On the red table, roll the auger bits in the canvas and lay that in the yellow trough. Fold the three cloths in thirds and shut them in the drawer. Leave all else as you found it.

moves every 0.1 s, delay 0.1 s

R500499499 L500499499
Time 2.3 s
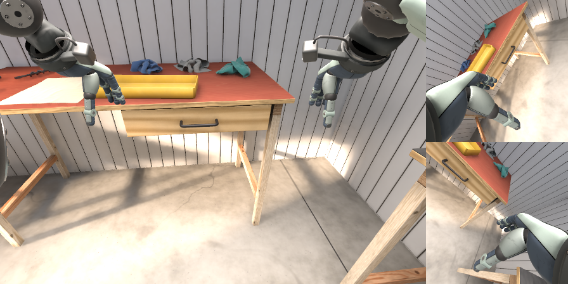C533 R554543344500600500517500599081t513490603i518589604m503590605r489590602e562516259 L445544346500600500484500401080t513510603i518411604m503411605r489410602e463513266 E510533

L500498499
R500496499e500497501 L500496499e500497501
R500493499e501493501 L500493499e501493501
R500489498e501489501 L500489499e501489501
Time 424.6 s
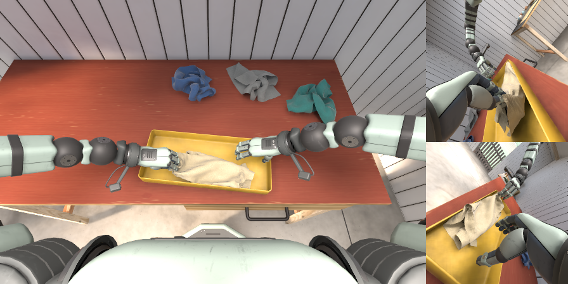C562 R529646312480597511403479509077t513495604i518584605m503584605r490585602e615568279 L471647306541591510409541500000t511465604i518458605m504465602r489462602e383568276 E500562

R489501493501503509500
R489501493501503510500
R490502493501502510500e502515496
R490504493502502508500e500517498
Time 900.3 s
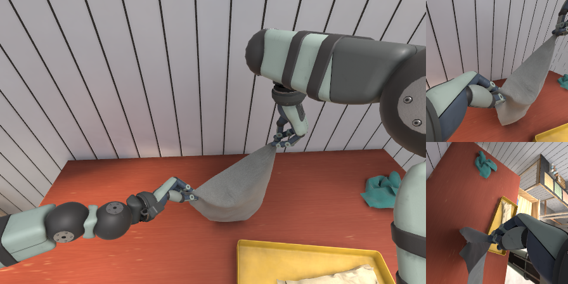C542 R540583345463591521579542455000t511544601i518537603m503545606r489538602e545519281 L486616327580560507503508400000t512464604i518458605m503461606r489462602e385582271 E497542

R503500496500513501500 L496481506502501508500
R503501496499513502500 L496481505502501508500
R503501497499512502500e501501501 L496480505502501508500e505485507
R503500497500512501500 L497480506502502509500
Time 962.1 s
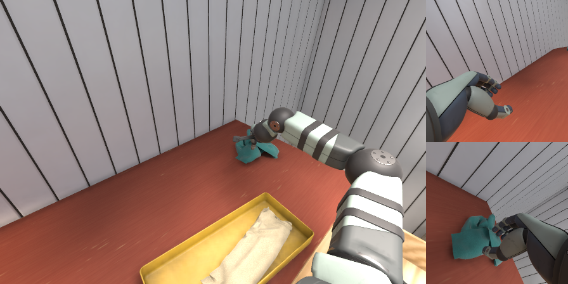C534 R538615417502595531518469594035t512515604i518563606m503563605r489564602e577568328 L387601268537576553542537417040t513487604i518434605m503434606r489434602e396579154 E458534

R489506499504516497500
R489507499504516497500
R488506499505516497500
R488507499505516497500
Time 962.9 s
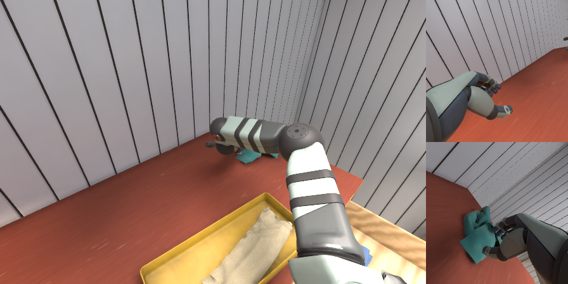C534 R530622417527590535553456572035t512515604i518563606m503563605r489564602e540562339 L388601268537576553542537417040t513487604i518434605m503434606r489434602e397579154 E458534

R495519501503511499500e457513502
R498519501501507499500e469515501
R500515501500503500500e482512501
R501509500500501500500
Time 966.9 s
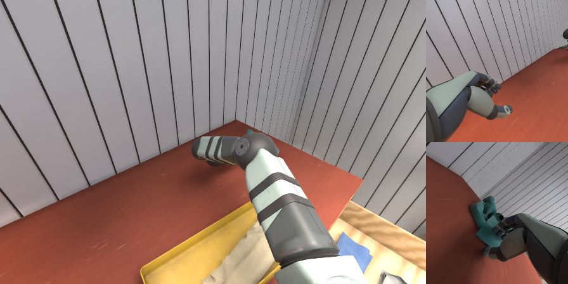C534 R530633418534587535560451563036t513515604i518563606m503563605r489564602e524568339 L388601268537576553542537417040t513487604i518434605m503434606r489434602e397579154 E458534

R505500500501500499500
R505500501502500499500
R505500502
R505500503501500499500
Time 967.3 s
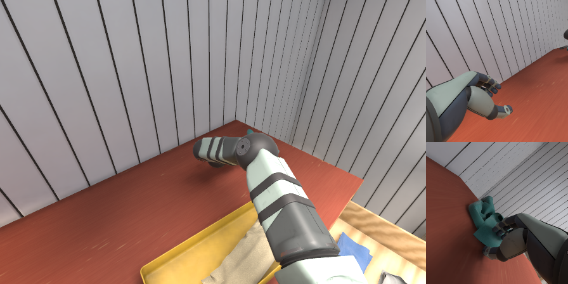C534 R532633419535586537559449562036t513515604i518563606m503563605r489564602e524568340 L388601268537576553542537417040t513487604i518434605m503434606r489434602e397579154 E458534

R504500503
R504500502501500499500
R504500502t500500501
R505500503501500499500
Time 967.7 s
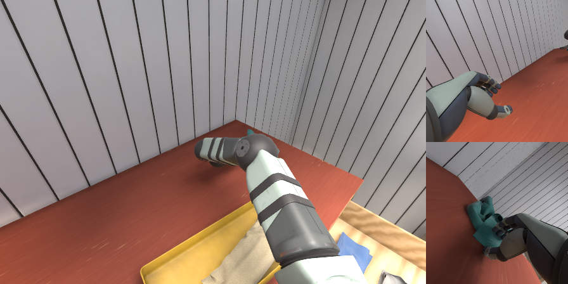C534 R533633420536585538559448562036t513515604i518563606m503563605r489564602e524569340 L388601268537576553542537417040t513487604i518434605m503434606r489434602e397579154 E458534

R505500503
R503500501
Rt500499500
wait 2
R502501500498500503500
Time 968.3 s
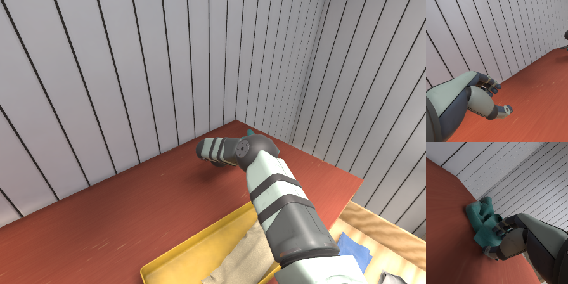C534 R534633421537585538558447562035t513516605i518563606m503563605r489564602e524570340 L388601268537576553542537417040t513487604i518434605m503434606r489434602e397579154 E458534

R503501501495500505500t500498500
R503501502493500506500
R503501502493499507500t499498499
R503502502493499507500t499498499
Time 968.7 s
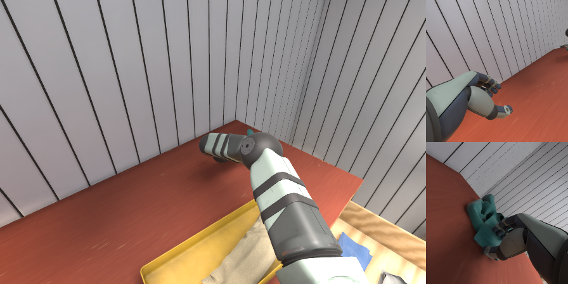C534 R534633422529591531562458566035t513516605i518563606m503563605r489564602e528567340 L388601268537576553542537417040t513487604i518434605m503434606r489434602e397579154 E458534

R503502502494500506500
R502501501496500504500t500497500
hold
R501500499
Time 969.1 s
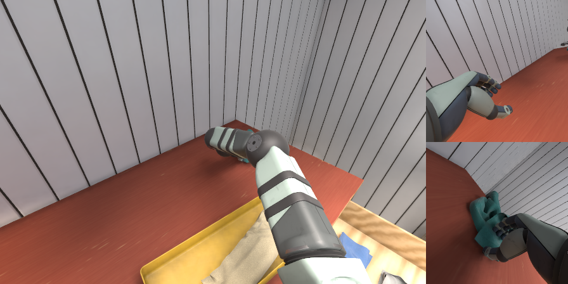C534 R535634422523594525564466569036t512515604i518563606m503563605r489564602e530567340 L388601268537576553542537417040t513487604i518434605m503434606r489434602e397579154 E458534

hold
Rt500500501i500497500m500498500r500498500
R501500499499500501500t500504501i500493500m500495500r500494500
R500501499t500508501m500492500r500491500
R500501499498500502500t500510500i500493499m500492500r500495500
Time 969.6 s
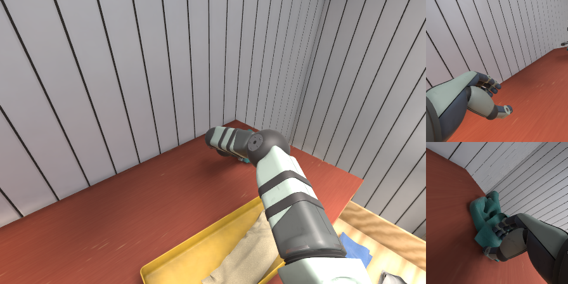C534 R535634422522594524565467569030t513517605i518559606m503560605r489560602e530567340 L388601268537576553542537417040t513487604i518434605m503434606r489434602e397579154 E458534

R500501498498500502500t500505500i500494500r500495500
R501500498498500502500t500505500m500495500r500496500
R500500498498500502500t500506498i500496499m500498499r500494500
R500500498498500502500t502522491i499488495m500493497r500493500
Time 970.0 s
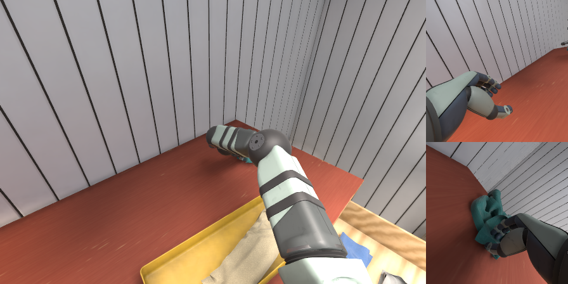C534 R534635421520596521565471570015t513525605i518553606m503553605r489554602e531566340 L388601268537576553542537417040t513487604i518434605m503434606r489434602e397579154 E458534

R500500498498500502500t504533483i499481491m501489495r500494500
R500500498498500502500t504526487i499485494m500491497
R500500498498500502500t503521490i499487495m500494498
Rt502518491i498488495r500498500
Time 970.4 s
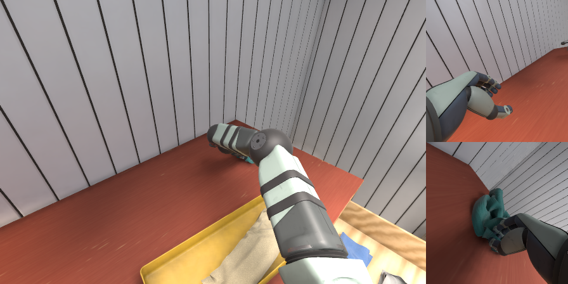C534 R534635421517597519566475571000t514535602i518548604m503549604r489547602e531566340 L388601268537576553542537417040t513487604i518434605m503434606r489434602e397579154 E458534

Rt501513495i499490497m500495499r500498500
Rt501507498i499493498m501497500r500497500
Rt500504499i500495499
Rt500502500i500496499
Rt500501500i500497500m500498500r500498499
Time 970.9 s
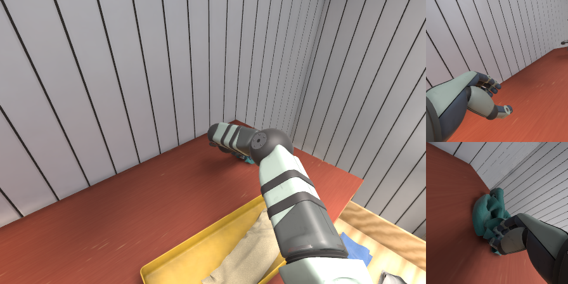C534 R534635421517597518566476571002t513533603i518548605m504548605r489544602e531566340 L388601268537576553542537417040t513487604i518434605m503434606r489434602e397579154 E458534

Rt499500500i500498500m500499500
Rt500501500
Rt499500500
Rt501511496i500493497m500496498
Rt503524488i499485493m500492496
Rt505534479i498479489m500489495
Rt505533479
Ri498478489
Rt505533478m501488494r500498500
hold
Rt505534478i498477488m502487494
hold
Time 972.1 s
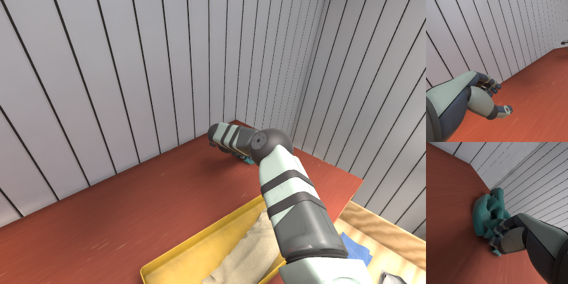C534 R534635421517597518566475571000t513535603i518547605m502547605r489542602e531566340 L388601268537576553542537417040t513487604i518434605m503434606r489434602e397579154 E458534

hold
hold
hold
hold
R500497499499499500500
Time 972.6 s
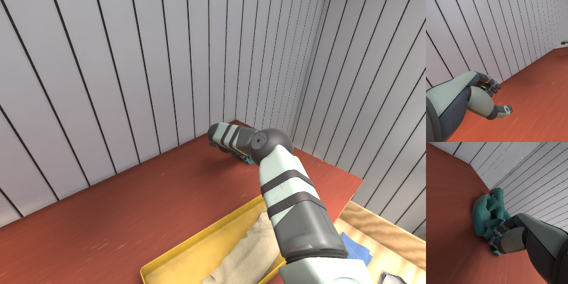C534 R534635421517597518566475571000t514535603i518547605m506547605r489542602e531566340 L388601268537576553542537417040t513487604i518434605m503434606r489434602e397579154 E458534

R500493499499498501500
R501488499499496501500
R501484498499495501500
R499482497499493502500
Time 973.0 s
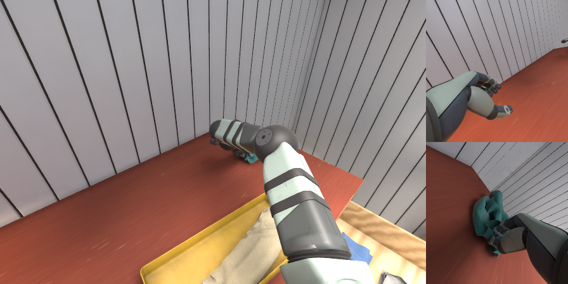C534 R534631421515597517563477574000t514535603i518547605m506547605r489542602e535562339 L388601268537576553542537417040t513487604i518434605m503434606r489434602e397579153 E458534

R498482496499492502500
R497483496498491502500
R497484495498490502500
R497484495499489502500
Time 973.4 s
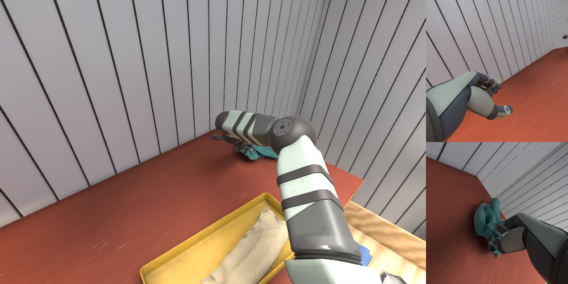C534 R532624419510598516553481582000t514535603i518547605m506547605r489542602e542556337 L388601268537576553542537417040t513487604i518434605m503434606r489434602e397579154 E458534

R497485495499489502500
R497485495499489502500
R496486495499489502500
R496486495499489502500t504534478
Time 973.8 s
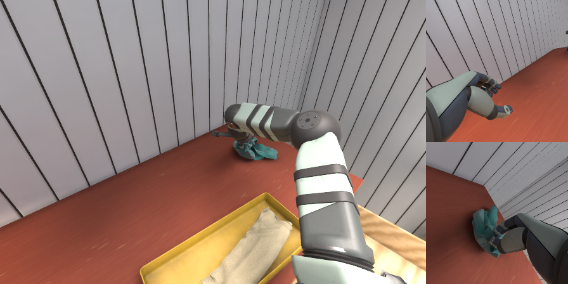C534 R530619417505599516540483590000t515535603i518547605m506547605r489542602e551552334 L388601268537576553542537417040t513487604i518434605m503434606r489434602e397579154 E458534

R496487495499490502500
R497487495499491502500
R497489495499491502500
R498491496500493502500
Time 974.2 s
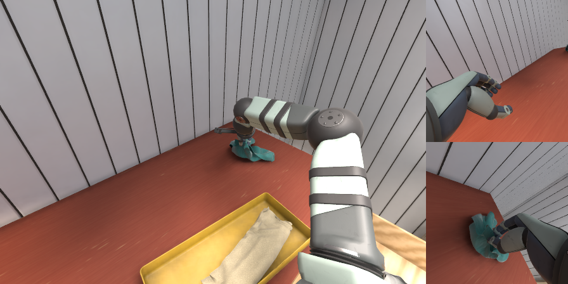C534 R528614416500599515527486595000t515535603i518548605m506547605r489541602e558550331 L388601268537576553542537417040t513487604i518434605m503434606r489434602e397579154 E458534

R499493497500495501500
hold
hold
hold
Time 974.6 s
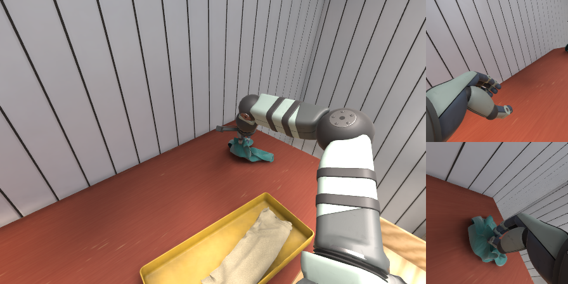C534 R527612415498599515523486596000t515535603i518548605m506547605r489541602e560550331 L388601268537576553542537417040t513487604i518434605m503434606r489434602e397579154 E458534

hold
hold
R501499498
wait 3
R501498499 L500498499
R501493498e501497501 L501493499e499494501
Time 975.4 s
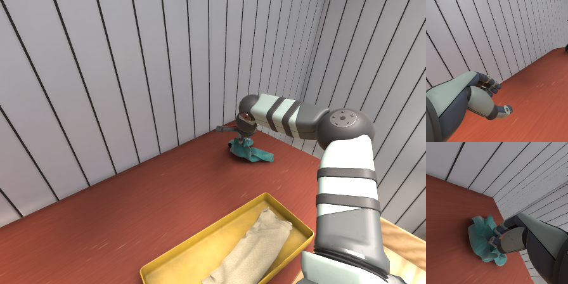C534 R527612415498599515523486596000t515535603i518548605m506547605r489541602e560550331 L388601268537576553542537417040t513487604i518434605m503434606r489434602e397579154 E458534

R500486498e500490501 L501486499e499486501
R501480499e499482501 L501480499e499480501
R501475499e498478500 L500475499e499478502
R500472499e498477500 L500474499e499478502
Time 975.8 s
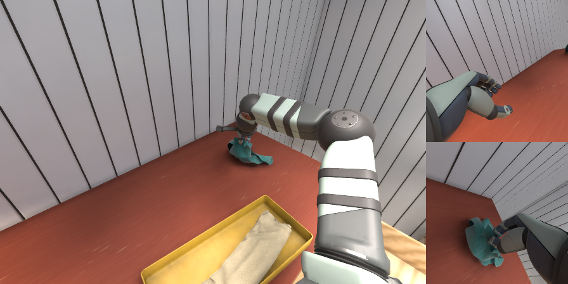C534 R527612415498599515523486596000t515535603i518548605m506547605r489541602e560549330 L388600268537576553542538417040t513487604i518434605m503434606r489434602e397578154 E458534

R500475499e498478500 L501476499e499479502
R500478499e498479501 L501479499e499479501
R501479499e498479501 L501479499e499478501
R501478499e498478501 L500478499e499478501
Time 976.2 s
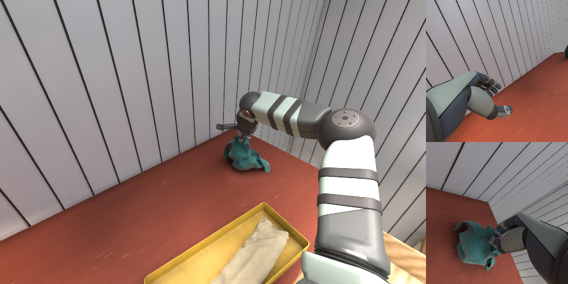C534 R527610415498599515523486596000t515535603i518548605m506547605r489541602e560549330 L388599268537576553542537417040t513487604i518434605m503434606r489434602e397578154 E458534

R501478499e498478501 L500477499e499478501
R500478499e498478501 L500479499e499478501
R500477499e498478501 L501478499e499478501
R501477499e499478501 L501478499e499478501
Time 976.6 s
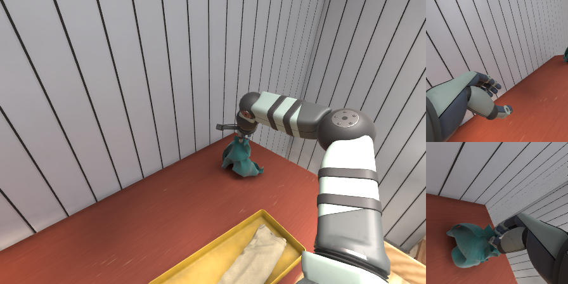C534 R527611415498599515523486596000t515535603i518548605m506547605r489541602e560549330 L387600268537576553542537417040t513487604i518434605m503434606r489434602e397578154 E458534

R501477499e499478501 L501477499e499477501
R501477498e498477501 L500477498e499477501
R501479498e498478501 L500478499e500477501
R500484499e498481502 L500485499e500479501
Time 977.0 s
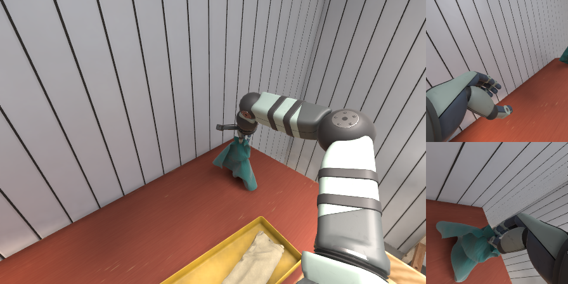C534 R527611415498599515523486596000t515535603i518548605m506547605r489541602e560549330 L387600268537576553542537417040t513487604i518434605m503434606r489434602e397578154 E458534

R500492499 L501491499
hold
R501499499
hold
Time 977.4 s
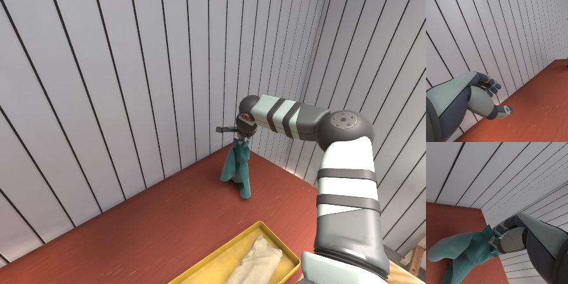C534 R527613415498599515523486596000t515535603i518548605m506547605r489541602e560551331 L388601268537576553542537417040t513487604i518434605m503434606r489434602e397579154 E458534

hold
hold
R496494494500497500500 L501501498500500499500t500498500i500501500m500502500r500501500
R491489490500495500500 L501504498501499497500t500496500i500502500
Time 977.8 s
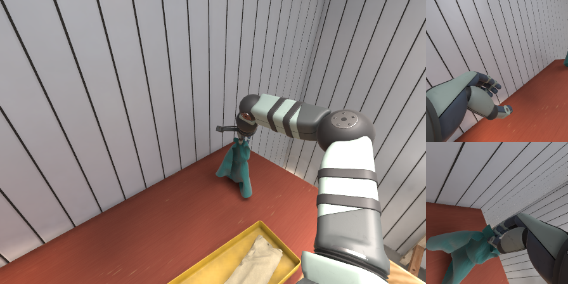C534 R527612415498599515523486596000t515535603i518548605m506547605r489541602e561550330 L388601268537576553542537417040t513487604i518434605m503434606r489434602e397579153 E458534

R485483485500493501500 L502506497501499495500t501486498i500508499m500504499
R481479481500491501500 L502507496501499494500t500499500i500501500m500501500r500501500
R479477479500490501500 L503508496501499494500
R479478480499490501500r500499500 L503508497501498494500i500497501m500499500
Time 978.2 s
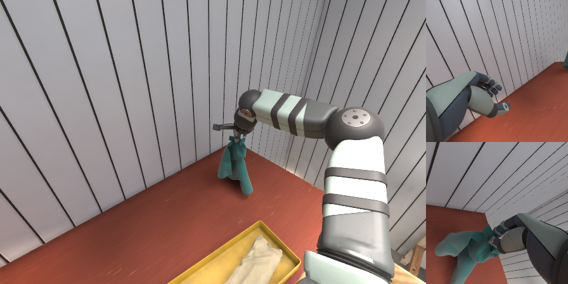C534 R520605409495599515512486598000t515535603i518548605m506547605r489541602e564547328 L388604267542573554545535418030t513480604i518438605m503437605r489435602e398580152 E458534

R478478480499490501500 L503509497501498494500
R479478480500490501500 L502509497501499494500
R479478480500490501500 L502508497502499494500
R479478480500490501500 L502508497502499494500
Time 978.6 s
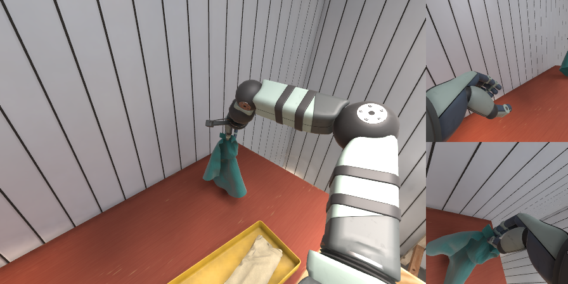C534 R511596401492599513498486599000t516535603i518548605m506547605r489541602e565543325 L389607266547568556550532420036t513485604i518436606m503437605r489436602e399581151 E458534

R479478480499490501500 L503508497501499494500
R479478481499490501500 L503508497501499494500
R479478481500490501500 L503508497501498494500
R479479480500490501500 L503509497501498494500
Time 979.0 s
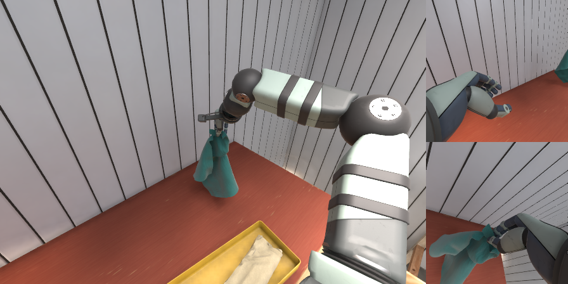C534 R502588393489599511484487598000t516535603i518548605m506547605r489541602e564539322 L390611266551563559554529421036t513485604i518436606m503437605r489436602e399582150 E458534

R479479480500490501500 L503508497501499495500
R479479480500490501500 L503508497501499494500
R479480480500491501500e493492497 L502508497501498494500
R478482479500491501500e493492498 L502508497501498494500
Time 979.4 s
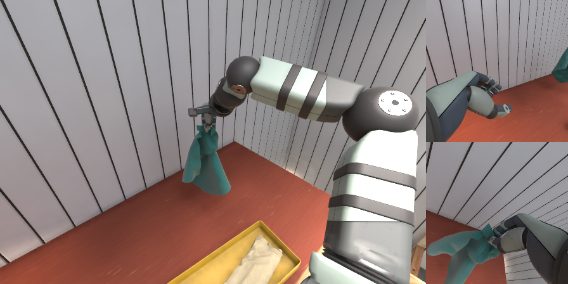C534 R493579385486599510470486595000t516535603i517548605m506546605r489541602e562535320 L391614265555557561558526423036t513485604i518436606m503437605r489436602e400582150 E458534

R477486477499492501500e492492498 L503509497501499494500
R476488475499493501500i498476487 L503509497501499494500
R477493474499494501500 L503509497501499494500
R476495474500494501500 L503508497502499494500
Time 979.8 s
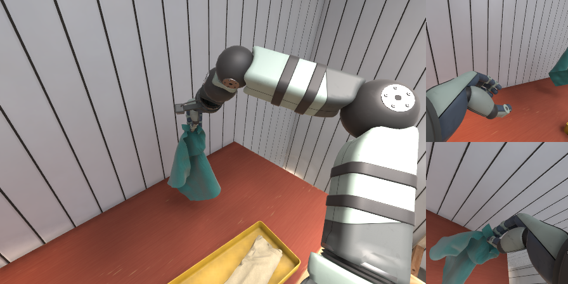C534 R483574376484598508460487591000t516535603i518548605m506546605r489541602e559532319 L392618264559552563562522424036t513485604i518436606m503437605r489436602e400583149 E458534

R476497474500494501500 L503508497502499494500
R476497474499495501500 L503508497501498494500
R476497474499495501500 L503509498501498494500
R476497474499495501500 L503508498501499494500
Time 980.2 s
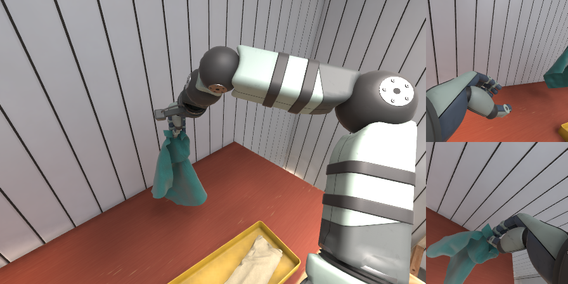C534 R472573365483598506454487588000t517535603i519547605m506546605r489541602e554529317 L393622263562545565565517426036t513485604i518436606m503437605r489436602e400584149 E458534

R477497474499495501500 L503508497501499494500
R477497474499495501500 L503508497501499494500
R477497473500495501500 L504509497501499494500
R476497473500495501500 L504509497501498494500
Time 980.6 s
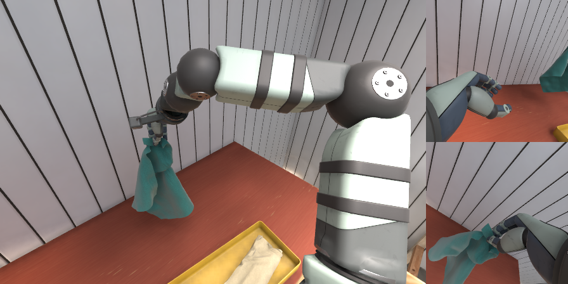C534 R462572355482598504448487584000t517535603i519547605m506546605r489541602e549525315 L394626262564538566567513427036t513485604i518436606m503437605r489436602e400584150 E458534

R477498474499495501500e483496498 L504508498501498495500
R477498474499495501500 L504508498501499495500
R477497475499495502500 L503508498501499494500
R476497475499495501500 L503508498501499494500
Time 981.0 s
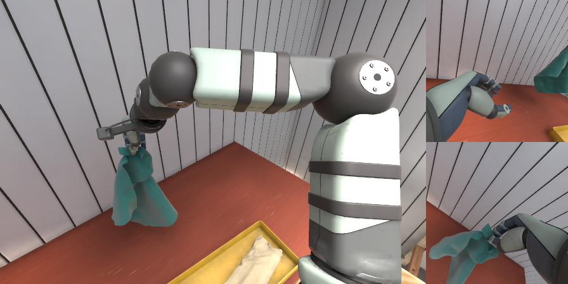C534 R452570344480598502442487580000t517535603i519547605m506546605r489541602e542523314 L395629261566532568570508429036t513485604i518436606m503437605r489436602e399585151 E458534

R477497474499495501500 L504508497501498494500
R477497474500495501500 L504509497501498494500
R479497476500495501500 L504508498501499495500
R481497479499496501500 L504507498501499495500
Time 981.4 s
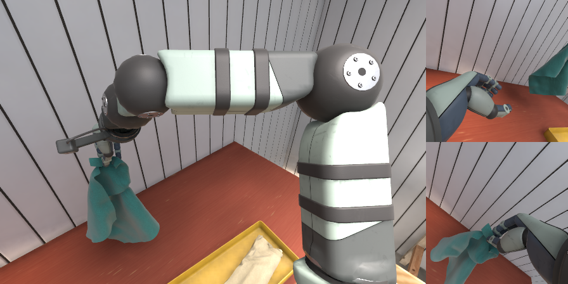C534 R441569333479598500437486576000t517535603i519548605m506546605r489541602e534520310 L396633261566525570572503431036t513485604i518436606m503437605r489436602e398586153 E458534

R486498484499497501500 L503504499501499496500
R491499489500498501500 L502503499501499497500
R497499494
L502500500
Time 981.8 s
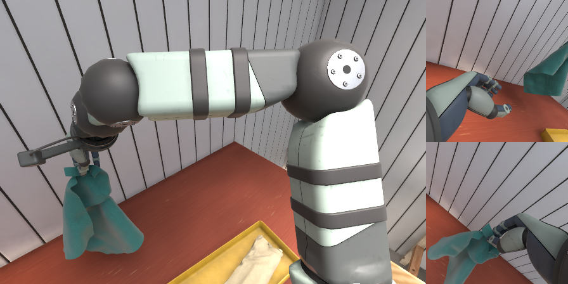C534 R435569327478598499434486574000t517535603i519548605m506546605r489541602e530519309 L397635260567521571573500432036t513485604i518436606m503437605r489436602e398587153 E458534

hold
R502499500
hold
hold
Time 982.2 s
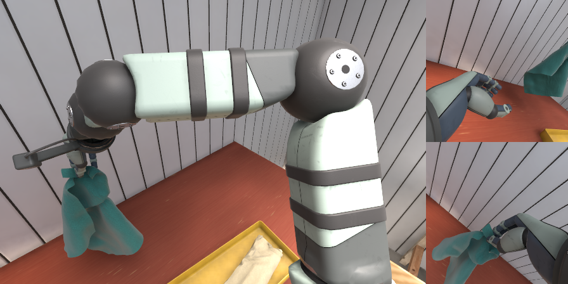C534 R435569327478598499434486574000t517535603i519548605m506546605r489541602e530519309 L397635260567521571573500432036t513485604i518436606m503437605r489436602e398587153 E458534

R502499500
R503499501
hold
hold
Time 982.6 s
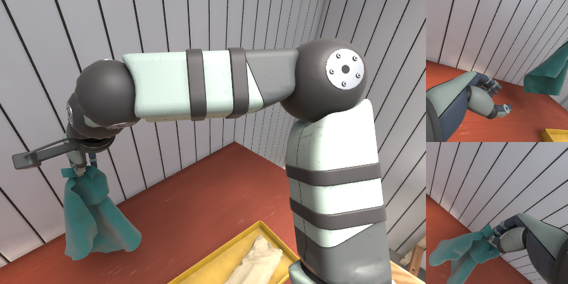C534 R436569327478598499434486574000t517535603i519548605m506546605r489541602e531519309 L397635260567521571573500432036t513485604i518436606m503437605r489436602e398587154 E458534

hold
hold
E505501
E524505
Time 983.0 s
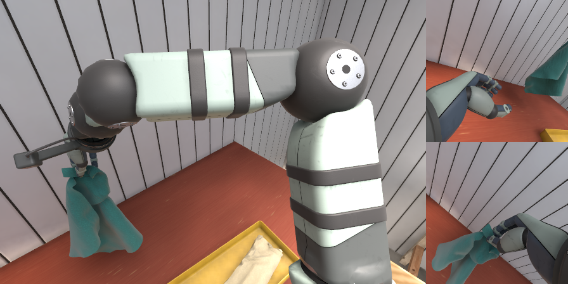C534 R436569327478598499434486574000t517535603i519548605m506546605r489541602e531519309 L397635260567521571573500432036t513485604i518436606m503437605r489436602e398587154 E458534

E556511
E589518
E613523
E619525
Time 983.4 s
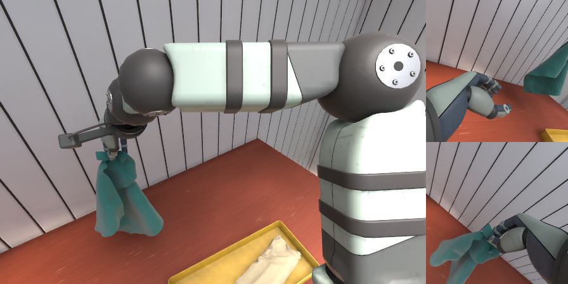C537 R460568340478598504453486587000t517535603i519548605m506546605r489541602e548518300 L407634284582521554555500417036t513485604i518436606m503437605r489436602e383586180 E471537

E605522
E572515
hold
hold
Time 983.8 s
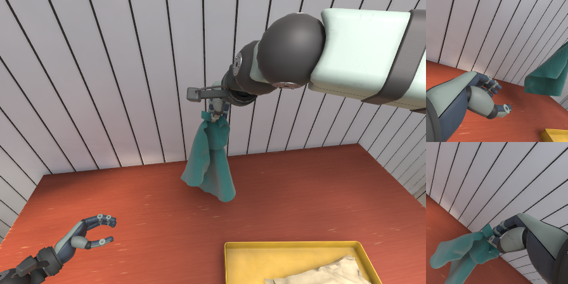C542 R508566347482598512492486599000t517535603i519548605m506546605r489541602e573516275 L437632317596521516517500401036t513485604i518436606m503437605r489436602e373584232 E495542

hold
hold
hold
hold
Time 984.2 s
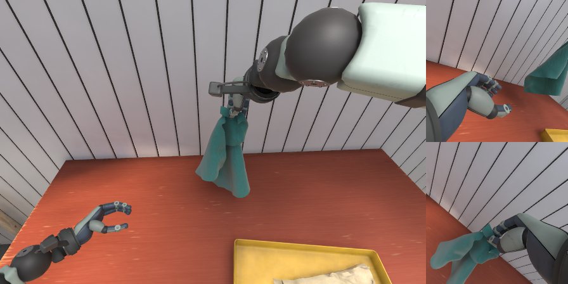C542 R512566347482598513495486599000t517535603i519548605m506546605r489541602e574516273 L440632319597521513514500401036t513485604i518436606m503437605r489436602e373584236 E497542

hold
hold
hold
hold
